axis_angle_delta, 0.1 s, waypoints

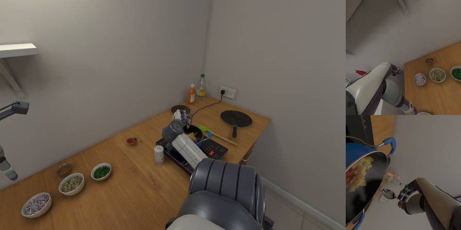R 307 -698 1045, -45 -85 -28, 88 -48 4, 2, tips 15 39 125, 24 55 125, 6 55 125, -11 43 57, -22 41 52. L 619 -83 1167, 0 0 -100, -100 0 0, 96, tips 15 12 123, 21 -106 124, 4 -106 125, -13 -107 122, -28 -104 102. Base. Head -63 33. Camera 91 -79 1498, 38 -75 -55, -89 -46 0

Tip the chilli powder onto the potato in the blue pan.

right position: 0.2 0.2 -0.1; rotation: -0.82 0.57 -0.01 3.1; gripper: 0.1; thumb: 0.0 1.0 -0.3; index: -0.1 -0.4 -0.2; middle: 0.0 -0.5 -0.2; ring: 0.0 0.0 0.0; little: 0.1 -0.1 0.1
left position: 0.0 0.0 0.0
base: 0.0 0.0 0.0
head: 0.6 -0.2
